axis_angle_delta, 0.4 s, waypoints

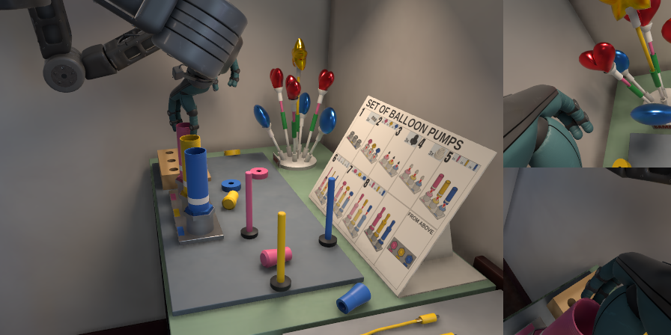R 328 117 962, 1 0 -100, -39 92 0, 55, tips 16 12 124, 23 82 125, 6 81 125, -10 40 66. L 478 351 1015, 0 -1 -100, -81 -58 0, 56, tips 15 -11 125, 23 -82 126, 6 -83 125, -10 -40 66. Base. Camera 209 -912 1285, 25 89 -38, 96 -27 -1

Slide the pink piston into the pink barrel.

right position: 0.0 0.0 0.0; rotation: -0.01 0.00 1.00 47.2; thumb: 0.0 0.0 0.0; index: 0.0 0.0 0.0; middle: 0.0 0.0 0.0; ring: 0.0 0.0 0.0
left position: 0.0 0.0 0.0; rotation: -0.76 0.63 -0.15 0.1; gripper: 5.7; thumb: 0.0 0.0 0.0; index: 0.0 0.0 0.0; middle: 0.0 0.0 0.0; ring: 0.0 0.0 0.0
